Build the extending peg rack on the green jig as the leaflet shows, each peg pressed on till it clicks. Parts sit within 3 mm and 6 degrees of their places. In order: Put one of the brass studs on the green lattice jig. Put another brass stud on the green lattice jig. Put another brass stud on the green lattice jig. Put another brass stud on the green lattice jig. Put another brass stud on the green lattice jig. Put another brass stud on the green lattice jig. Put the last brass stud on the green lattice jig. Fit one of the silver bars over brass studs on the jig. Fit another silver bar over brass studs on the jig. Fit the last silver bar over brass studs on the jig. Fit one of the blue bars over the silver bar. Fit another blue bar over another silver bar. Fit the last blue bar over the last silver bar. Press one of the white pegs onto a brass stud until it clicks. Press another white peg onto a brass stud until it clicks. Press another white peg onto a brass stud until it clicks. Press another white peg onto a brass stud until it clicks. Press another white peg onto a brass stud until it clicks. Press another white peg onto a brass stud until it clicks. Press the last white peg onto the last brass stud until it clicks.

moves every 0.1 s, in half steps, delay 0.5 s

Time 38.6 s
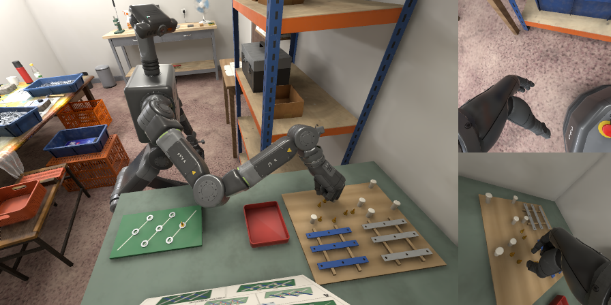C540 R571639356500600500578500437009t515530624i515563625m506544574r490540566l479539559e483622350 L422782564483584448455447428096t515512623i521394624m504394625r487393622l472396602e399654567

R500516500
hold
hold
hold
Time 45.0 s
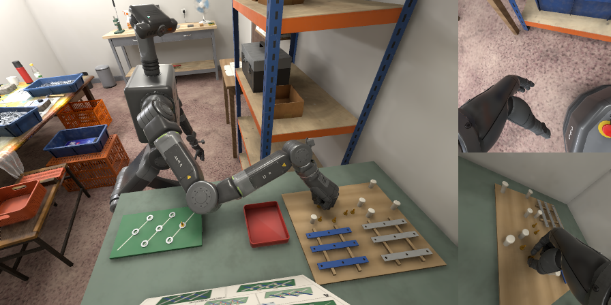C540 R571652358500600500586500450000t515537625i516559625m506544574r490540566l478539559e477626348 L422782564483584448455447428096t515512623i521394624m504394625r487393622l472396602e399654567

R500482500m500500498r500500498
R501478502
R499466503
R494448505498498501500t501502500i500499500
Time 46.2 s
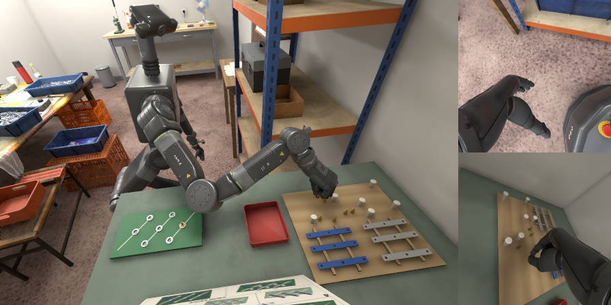C540 R566640361500600500588500453000t515540625i516557626m506544572r490540564l479539558e477623346 L422782564483584448455446428096t515512623i521394624m504394625r487393622l472396602e399654567

R494500505
Rt500501499
hold
B499500499
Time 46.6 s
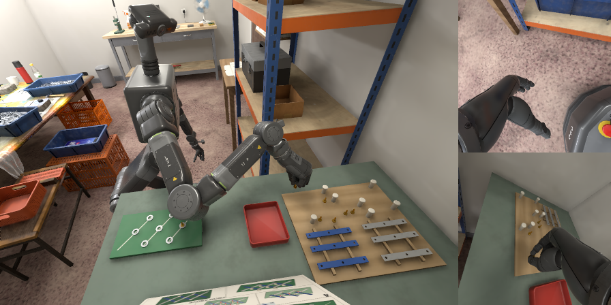C540 R550639371500600500593499463000t515540625i516557626m506544572r490540564l479539558e467621339 L422782564483584448455447428096t515512623i521394624m504394625r487393622l472396602e399654567

B494501492
B483502478
B470504462
B459505448
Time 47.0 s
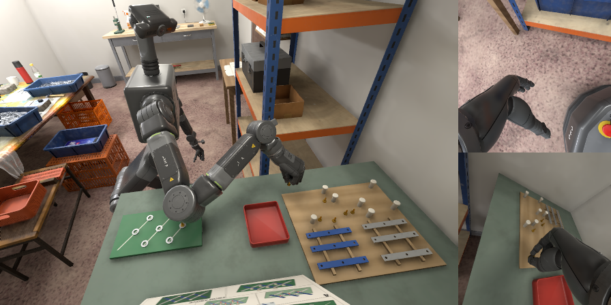C540 R547639373500600500594500465000t515540625i516557626m506544572r490540564l479539558e465620338 L422782564483584448455447428096t515512623i521394624m504394625r487393622l472396602e399654567

B451507436
B446508430
B443509426
B445509429
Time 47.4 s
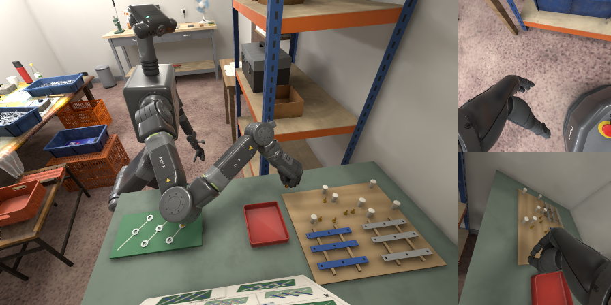C540 R543639369499600500593501463000t515540624i516556626m506544572r490540564l479539558e459620336 L422782563481584449454446430096t515512623i521394624m504394625r487393622l472396602e399654567

B448508432
B456507442
B466505455
B477503471
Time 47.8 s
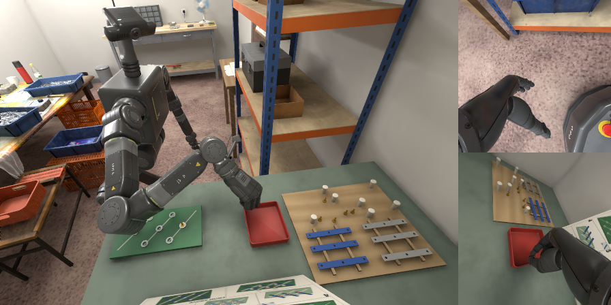C540 R504639348500600500585500447000t515540624i516556626m506544572r490540564l479539558e417620330 L420782560473584453442447439096t515512623i521394624m504394625r487393622l472396602e398654568

B490501487
hold
hold
hold
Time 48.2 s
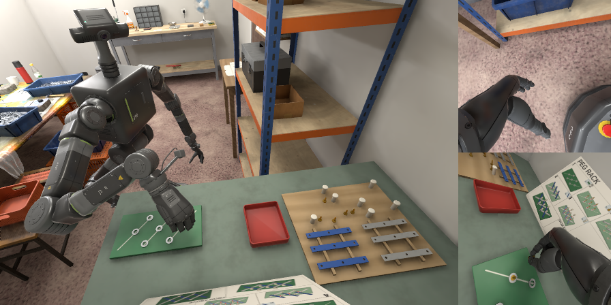C540 R458638333500600500573500432000t515540624i516556626m506544572r490540564l479539558e370620332 L417782558464584459431447451096t515512623i521394624m504394625r487393622l472396602e398654569

hold
hold
hold
hold
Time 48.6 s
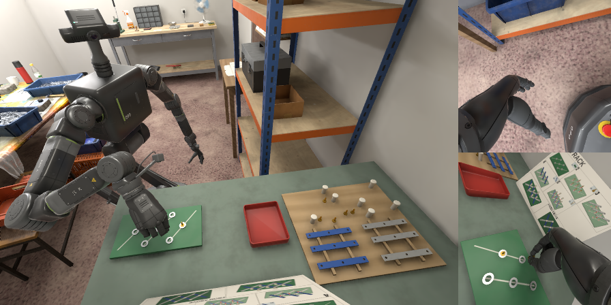C540 R446639331500600500570500428000t515540624i516556626m506544572r490540564l479539558e358620335 L416782557462584461429446455096t515512623i521394624m504394625r487393622l472396602e398654570

hold
R503518500
R502536497
R501546498
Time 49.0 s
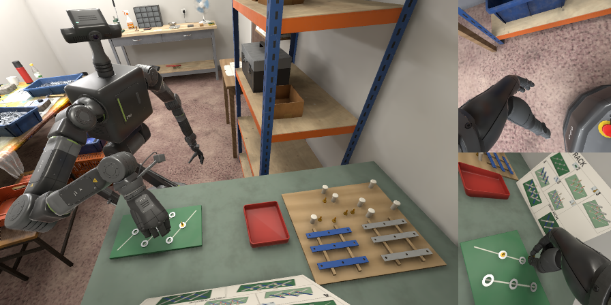C540 R446639331500600500570500428000t515540624i516556626m506544572r490540564l479539558e358620335 L417782557462584461429447455096t515512623i521394624m504394625r487393622l472396602e398654570

R503540500
R502530501
R503522500
R502514501
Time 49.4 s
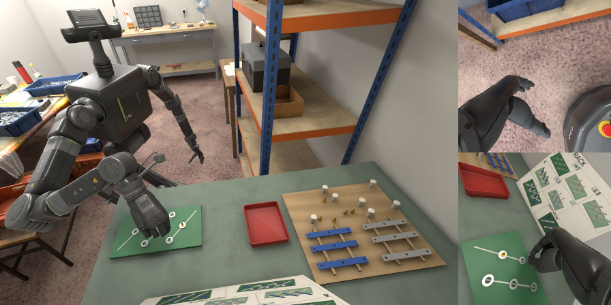C540 R447639331500600500570500428000t515540624i516556626m506544572r490540564l479539558e357620335 L417782557462584461429447455096t515512623i521394624m504394625r487393622l472396602e398654570

hold
hold
R501498498
hold
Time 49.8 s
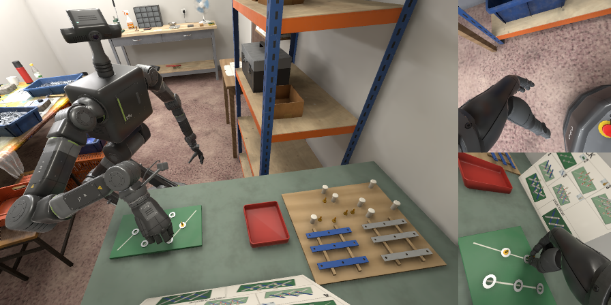C540 R447647331500600500570500428000t515540624i516556626m506544572r490540564l479539558e355623336 L417782557462584461429447455096t515512623i521394624m504394625r487393622l472396602e398654570

R501500498
R500502500
R500504500
R500504500
R503504500
R503504500
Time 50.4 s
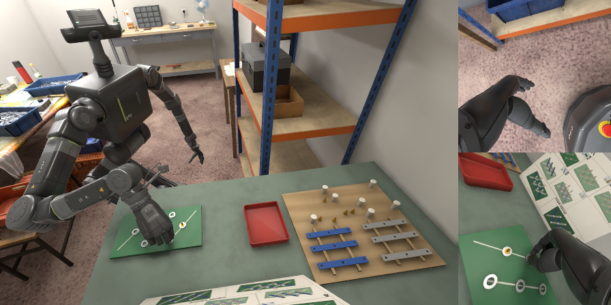C540 R447649331500600500570500428000t515540624i516556626m506544572r490540564l479539558e355623336 L417782557462584461429447455096t515512623i521394624m504394625r487393622l472396602e398654570

R502504501
Ri500498499
hold
Rt500501500
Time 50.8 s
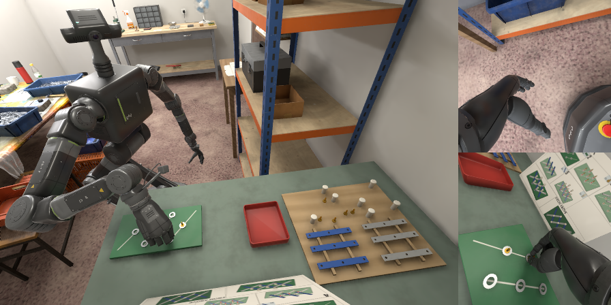C540 R446650331500600500570500428000t515540624i516556626m506544572r490540564l479539558e354623336 L417782557462584461429447455096t515512623i521394624m504394625r487393622l472396602e398654570

R503500500
hold
Rt500498500i500502500
Rt500493501i499506501m500500501r500500501l500500501
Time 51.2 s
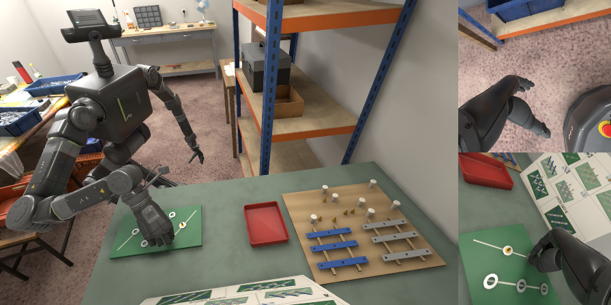C540 R446651331500600500570500428000t515540624i516555625m506544572r490540564l479539558e354624336 L417782557462584461429447455096t515512623i521394624m504394625r487393622l472396602e398654570

Rt500490501i499509501m500500502r500500502
Rt500491500
hold
hold
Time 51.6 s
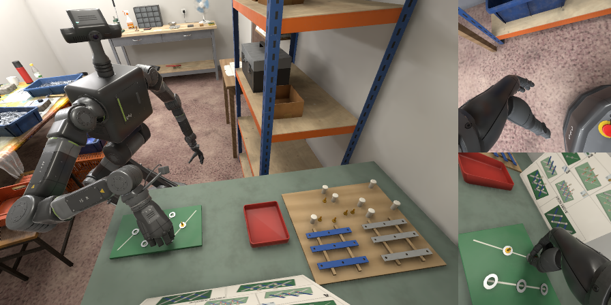C540 R447651331500600500570500428000t515541624i516555625m506544572r490540564l479539558e354624336 L417782557462584461429447455096t515512623i521394624m504394625r487393622l472396602e398654570

hold
R500496500
R500486500
R500474500
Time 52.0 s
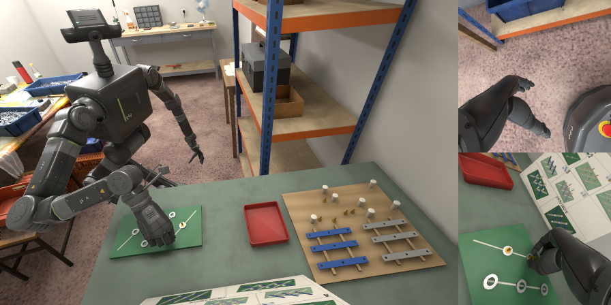C540 R447651331500600500570500428006t515532625i515562626m506544574r490540566l479539559e354624336 L417782557462584461429447455096t515512623i521394624m504394625r487393622l472396602e398654570

R503460500
R503452500
R502452501
R502460501
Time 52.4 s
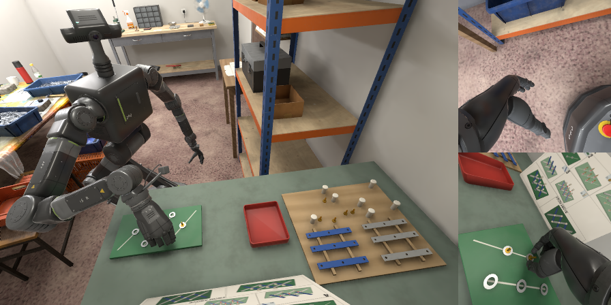C540 R447650331500600500570500428009t515530624i515564626m506544574r490540566l479539559e354624336 L417782557462584461429447455096t515512623i521394624m504394625r487393622l472396602e398654570

R502476501
hold
R501498498
hold
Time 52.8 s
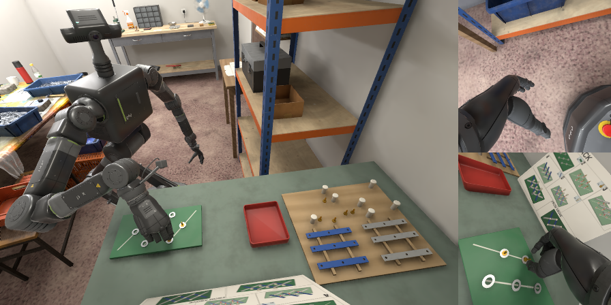C540 R447643330500600500570500428009t515530624i515564626m506544574r490540566l479539559e356622335 L417782557462584461429447455096t515512623i521394624m504394625r487393622l472396602e398654570

hold
R489526482t500505500i501494500
R479548467
R480546470i501493500
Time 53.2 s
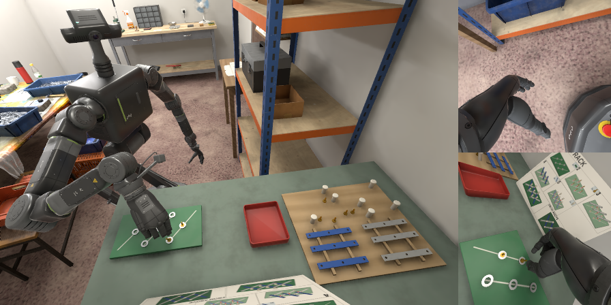C540 R447639331500600500570500428009t515530624i515564626m506544574r490540566l479539559e358620335 L417782557462584461429447455096t515512623i521394624m504394625r487393622l472396602e398654570

R491522486t499504500i500494500
R500516497i500494499
R503524500t500504500i501494499
R503528502t500504500
R503522502t500504500i500498500
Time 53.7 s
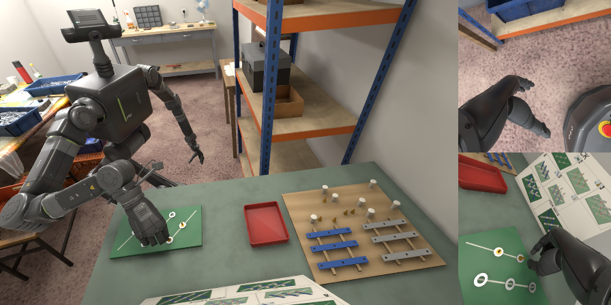C540 R444644327500600500570500428002t515534624i516559626m506544574r490540566l479539559e353620335 L417782557462584461429447455096t515512623i521394624m504394625r487393622l472396602e398654570

R504514505t500505500
R506506505t500503499i500497499
R507500508t501507498i501493498m500500497r500500498l500500498
R507498508t501505498i501494498r500500497
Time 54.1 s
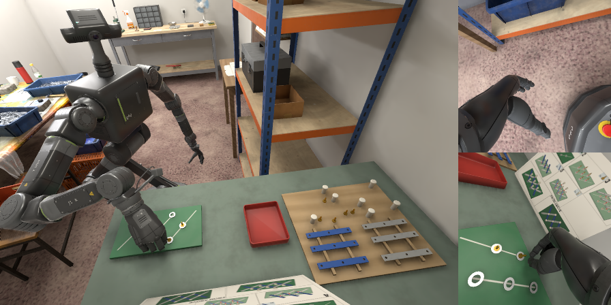C540 R443649326500600500570500428000t515538624i517552625m506544574r490540566l479539559e350620335 L417782557462584461429447455096t515512623i521394624m504394625r487393622l472396602e398654570

R505500506m500500497l500500497
R506500505m500500497r500500497
Rm500500497r500501498l500501498
Ri501496499
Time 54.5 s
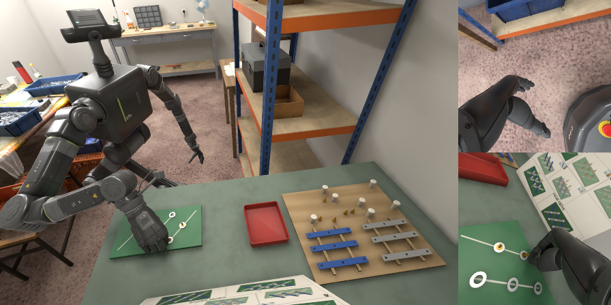C540 R444651327500600500570500428000t515540625i517552626m506544574r490540566l479539559e350622336 L417782557462584461429447455096t515512623i521394624m504394625r487393622l472396602e398654570

R500492497r499501499
R496484495
R496470495t501504498
R500462500
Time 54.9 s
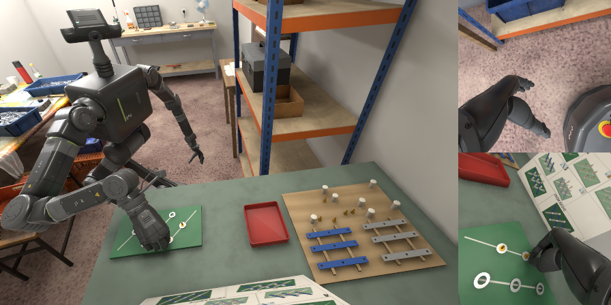C540 R445651328500600500570500428000t515540624i517551625m506544570r490540562l479539556e352623336 L417782557462584461429447455096t515512623i521394624m504394625r487393622l472396602e398654570

R503470502
R503486502
Rt500504499
hold
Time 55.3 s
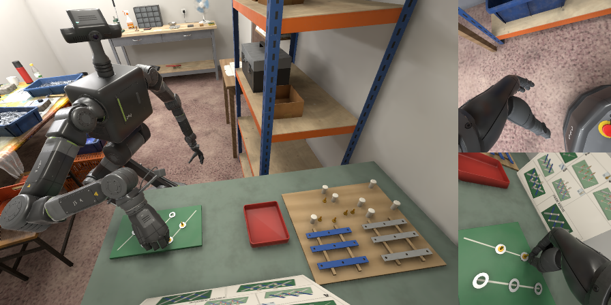C540 R444649327500600500570500428000t515540624i517551626m507544568r490541561l478540555e352622336 L417782557462584461429447455096t515512623i521394624m504394625r487393622l472396602e398654570

hold
R498500506t500503499i500499499
R497500510t500497500i499505501m500500502r500500502l500500501
R497500510t500491500i498513501m500500505r500499503l500500502
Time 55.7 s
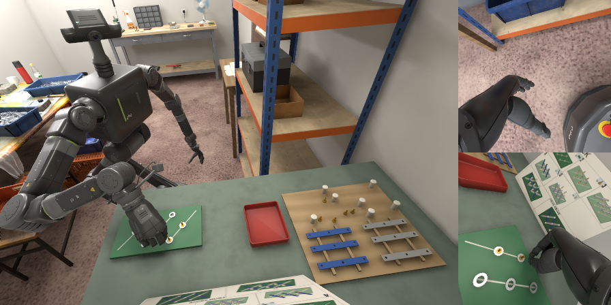C540 R444645327500600500570500428000t515539624i517551625m507544568r490541561l478540555e353620335 L417782557462584461429447455096t515512623i521394624m504394625r487393622l472396602e398654570

Rt500490500i498516501m500500506
Rt500493500i499512499r500500502l500500502
Ri499505499r500500502
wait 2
Rl501499501
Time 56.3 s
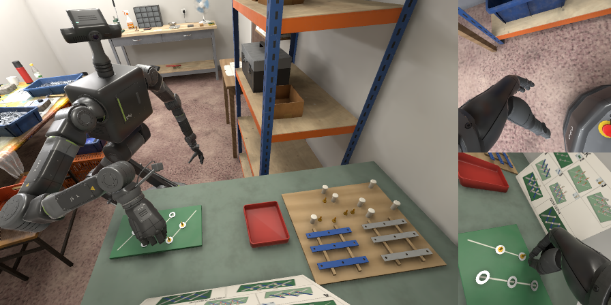C540 R444645329500600500570500428000t514536624i516554626m507544571r490540563l478540556e352620335 L417782557462584461429447455096t515512623i521394624m504394625r487393622l472396602e398654570

R507488498500502500500t500501500
R519468492500506500500
R544460481500514500500
R575470466500524500500
R601486455500532500500
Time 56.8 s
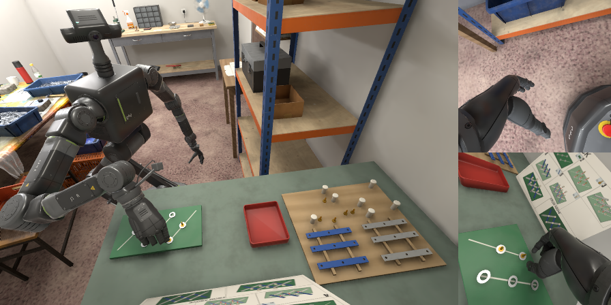C540 R444645329500600500570500428011t515529624i515564625m507544575r490540566l478540558e352620335 L417782557462584461429447455096t515512623i521394624m504394625r487393622l472396602e398654570

R613496452500536500500
R614498450499536502500
R613498452497536500500
R609498451497536500500
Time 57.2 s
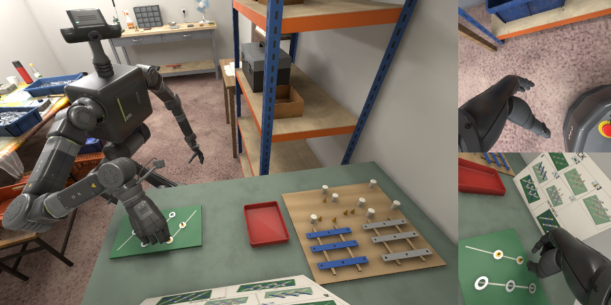C540 R447640327500600500567500425010t515529624i515564625m507544575r490540566l479539559e358621335 L416782557462584461429447455096t515512623i521394624m504394625r487393622l472396602e398654570

R603500455497534498500
R591500458498530499500
R575500466498526499500
R551500475498518499500
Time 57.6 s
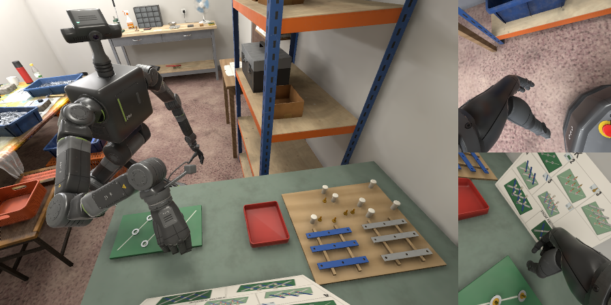C540 R466639318499600501549501413010t515530624i515564625m507544575r490540566l479539559e383624340 L417782557462584461429447455096t515512623i521394624m504394625r487393622l472396602e398654570

hold
hold
hold
hold
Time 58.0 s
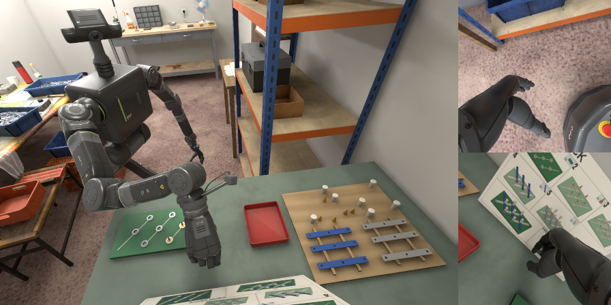C540 R486639310499600501529501404010t515530624i515564625m507544575r490540566l479539559e407617349 L417782557462584461429446455096t515512623i521394624m504394625r487393622l472396602e398654570

hold
hold
R498498499
hold
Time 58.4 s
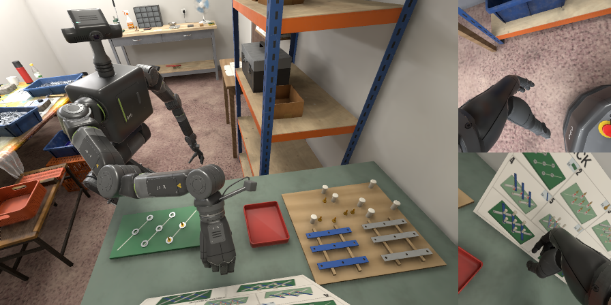C540 R493639307499600501521501402010t515530624i515564625m507544575r490540566l479539559e415611354 L417782557462584461429446455096t515512623i521394624m504394625r487393622l472396602e398654570

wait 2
B504500504
B514499517
B529498536
B542497552
B551497562
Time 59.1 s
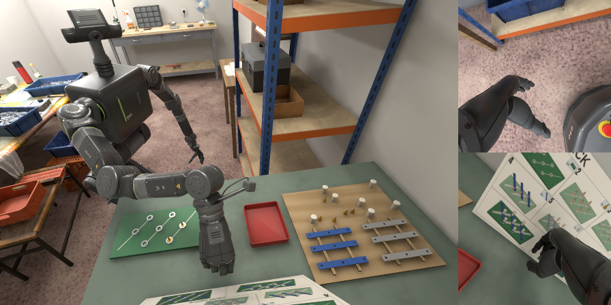C540 R493639307500600500521500402010t515530624i515564625m507544575r490540566l479539559e414611354 L417782557462584461429446455096t515512623i521394624m504394625r487393622l472396602e398654570

B554498565
B551498562
B541498551
B529499536
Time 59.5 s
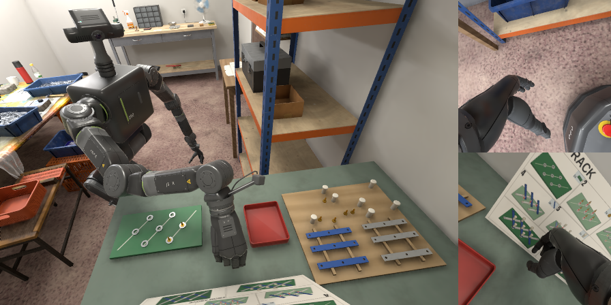C540 R504638311501600500526500403010t515530624i515564625m507544575r490540566l479539559e425611355 L417782558464584459431447451096t515512623i521394624m504394625r487393622l472396602e398654569

B514500518
hold
R492496499
hold
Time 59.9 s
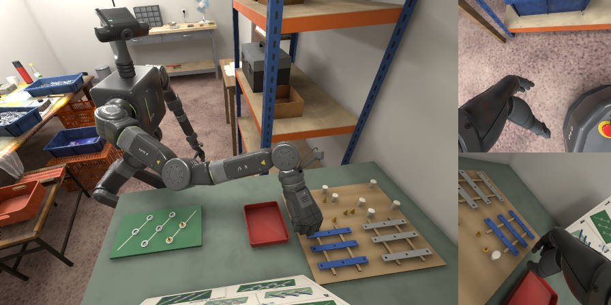C540 R547639330499600501541501409010t515530624i515564625m507544575r490540566l479539559e465611361 L421782559471584454440446441096t515512623i521394624m504394625r487393622l472396602e400654567

R503504500500500500500
hold
hold
hold
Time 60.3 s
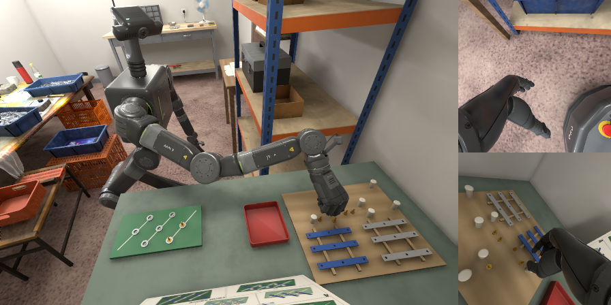C540 R568639344499600500549500413010t515530624i515564625m507544575r490540566l479539559e479612365 L422783561475584451445446436096t515512623i521394624m504394625r487393622l472396602e400654567

hold
R499520506
R503542510500498500500
R503556510
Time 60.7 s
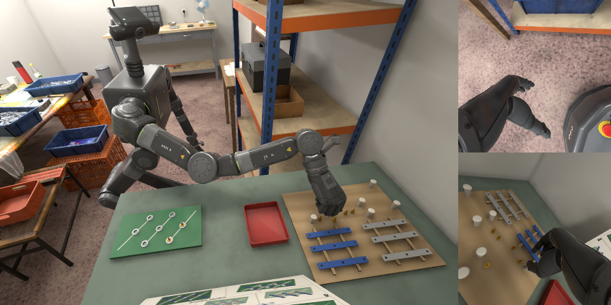C540 R567639343500600500549500413010t515530624i515564625m507544575r490540566l479539559e479612366 L422782561475584451445446436096t515512623i521394624m504394625r487393622l472396602e400654567

R501548504
R498538501
R498526501
R500516500
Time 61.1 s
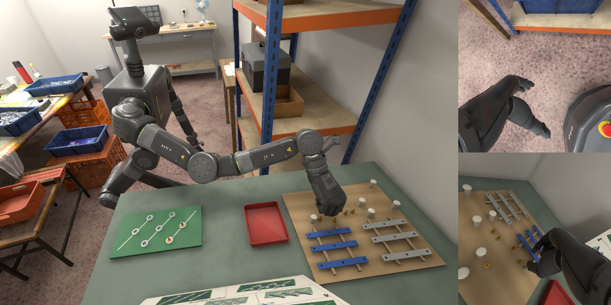C540 R567639343500600500549500413010t515530624i515564625m507544575r490540566l479539559e479612366 L422782561475584451445446436096t515512623i521394624m504394625r487393622l472396602e400654567

R500506500
hold
hold
hold
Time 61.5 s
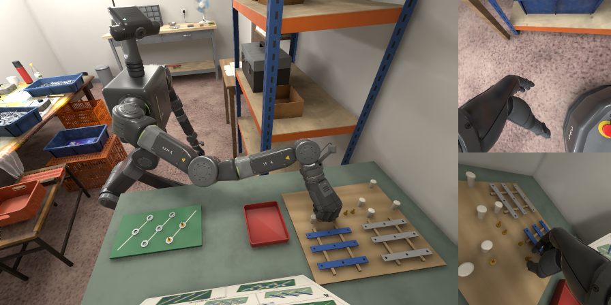C540 R568649345500600500550500413010t515530624i515564625m507544575r490540566l479539559e477617366 L422782561475584451445446436096t515512623i521394624m504394625r487393622l472396602e400654567

hold
hold
R498496501
hold
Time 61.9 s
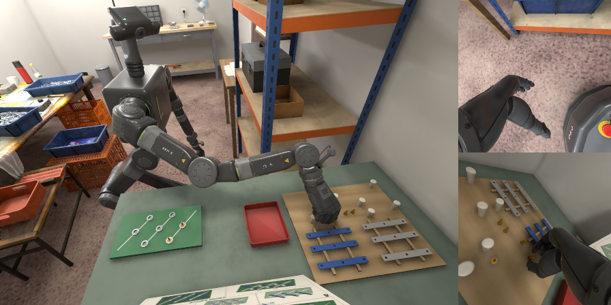C540 R568651345500600500550500413010t515530624i515564625m507544575r490540566l479539559e477617367 L422782561475584451445446436096t515512623i521394624m504394625r487393622l472396602e400654567

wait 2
Rt500502500i500499500
Rt500504500i500496500
hold
Rt500504500i500496500
Rt500504500i500496500
Ri500496500
Rt500504500i500496500
